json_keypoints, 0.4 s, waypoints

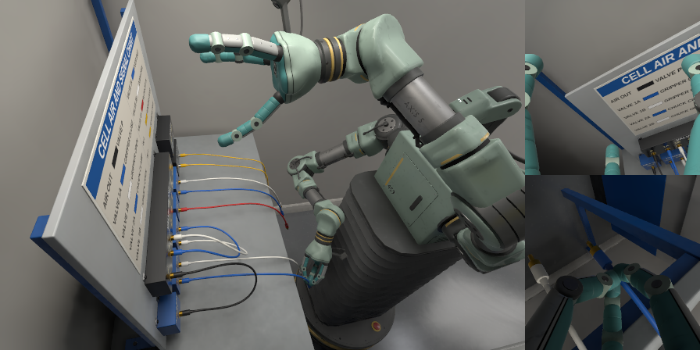R 360 87 794, 31 53 -78, 61 52 60, 0, tips 0 1 143, 7 5 149, -7 4 149. L 655 41 1535, 98 0 -17, 0 -100 0, 142, tips 0 82 147, 71 -41 147, -71 -41 147. Base. Camera 675 392 1732, -20 -64 -74, -97 21 8
{"right": {"points": [321.9, 23.0, 887.8, 353.6, 81.9, 787.7, 365.8, 92.3, 799.6], "thumb": [0.0, 1.4, 143.1], "index": [7.1, 4.7, 148.7], "middle": [-6.8, 3.6, 148.8]}, "left": {"points": [536.7, 41.0, 1556.2, 654.9, -39.9, 1535.0, 654.9, 122.2, 1535.6], "thumb": [0.0, 82.0, 146.6], "index": [71.1, -41.0, 146.5], "middle": [-71.1, -41.0, 146.5]}, "base": [0.0, 0.0, 0.000]}

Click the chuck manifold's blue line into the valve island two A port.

{"right": {"points": [343.8, 24.4, 952.1, 356.0, 51.9, 828.6, 389.9, 113.3, 873.9], "thumb": [0.0, 30.5, 116.3], "index": [-37.6, -21.4, 95.4], "middle": [39.5, -22.5, 93.7]}, "left": {"points": [536.7, 41.0, 1556.1, 655.0, -39.9, 1535.0, 654.9, 122.2, 1535.6]}}
